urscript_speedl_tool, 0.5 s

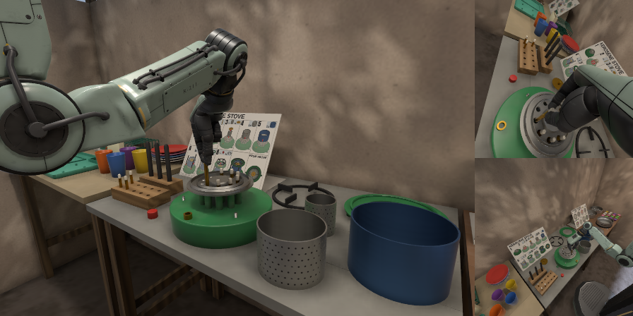R -85 161 651, 0 100 0, -38 0 92, 0, tips 19 43 148, 22 66 150, 8 54 76, -13 51 68. Base. Camera 357, -1 25 97, 100 3 0

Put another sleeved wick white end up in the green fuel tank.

speedl(in_tool([0.001, -0.008, 0.084, 0.00, 0.00, 0.00]), a=5)
rq_move(254)
set_thumb([0.002, 0.001, -0.001])
set_index([0.000, 0.000, 0.000])
set_middle([0.000, 0.002, 0.000])
set_ring([0.000, 0.002, 0.000])
set_base([0.000, 0.000, 0.000])
